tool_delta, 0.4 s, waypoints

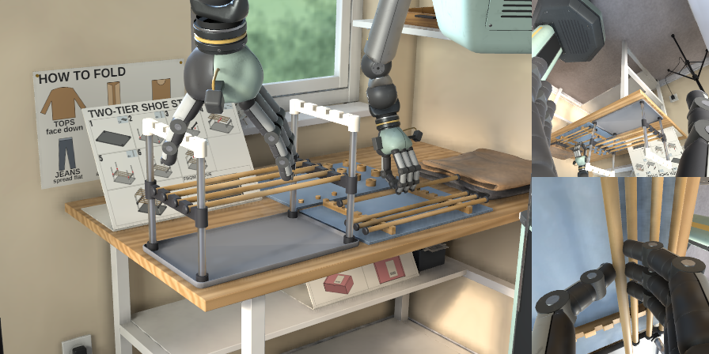R 340 594 1903, 21 93 -30, 54 -37 -76, 6, tips 0 -13 144, 23 10 147, 0 11 146, -23 11 146. L -43 261 956, 4 97 26, -99 0 14, 126, tips 0 76 145, 23 -74 147, 0 -74 147, -23 -74 147. Base. Camera 666, 0 29 96, 100 -1 0

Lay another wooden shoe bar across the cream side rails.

R500541406499499501494t500530482i500482492m500482492r500484492 L501499500500500500500 B500500500
